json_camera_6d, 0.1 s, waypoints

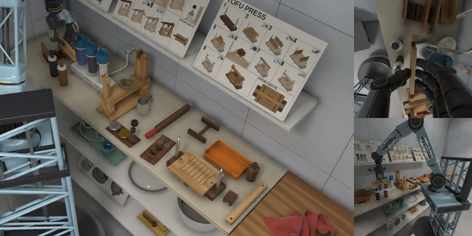R -541 -368 2005, 2 66 75, 79 -48 39, 4, tips 0 -15 175, 30 13 177, 0 13 178, -30 13 177. Camera 1422, 9 -71 -70
{"arm": {"position": [-0.541, -0.368, 2.005], "rotation": [-0.618, -0.581, 0.530, 0.786, -0.476, 0.395], "gripper": 0.004, "thumb": [0.000, -0.015, 0.175], "index": [0.030, 0.013, 0.177], "middle": [0.000, 0.013, 0.178], "ring": [-0.030, 0.013, 0.177]}}

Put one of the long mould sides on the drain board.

{"arm": {"position": [-0.499, -0.355, 1.972], "rotation": [-0.606, -0.579, 0.545, 0.795, -0.462, 0.393], "gripper": 0.000, "thumb": [0.000, 0.006, 0.165], "index": [0.030, 0.003, 0.173], "middle": [0.000, 0.001, 0.174], "ring": [-0.030, 0.003, 0.174]}}
